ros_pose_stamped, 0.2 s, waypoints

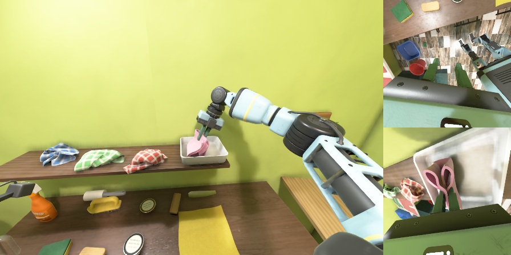R 584 -275 374, 12 37 -92, -29 -87 -39, 9. L 316 238 317, -1 0 -100, -70 -71 0, 41. Base. Head -22 22. Camera 105 -35 646, 86 -35 -38, -37 -93 0
right_pose: {position: {x: 0.5841, y: -0.2751, z: 0.3738}, orientation: {x: -0.967, y: 0.157, z: -0.031, w: 0.197}}
right_gripper: {position: 0.0088}
left_pose: {position: {x: 0.3159, y: 0.2384, z: 0.3172}, orientation: {x: 0.925, y: -0.380, z: -0.004, w: 0.000}}
left_gripper: {position: 0.0405}
base: {forward: 0.0000, left: 0.0000, turn_left: 0.000}
head: {pan: -0.383, tilt: 0.386}

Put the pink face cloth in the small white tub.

right_pose: {position: {x: 0.5803, y: -0.2840, z: 0.3646}, orientation: {x: -0.963, y: 0.154, z: -0.034, w: 0.219}}
right_gripper: {position: 0.0044}
left_pose: {position: {x: 0.3157, y: 0.2383, z: 0.3172}, orientation: {x: 0.925, y: -0.380, z: -0.004, w: 0.000}}
base: {forward: 0.0000, left: 0.0001, turn_left: 0.000}
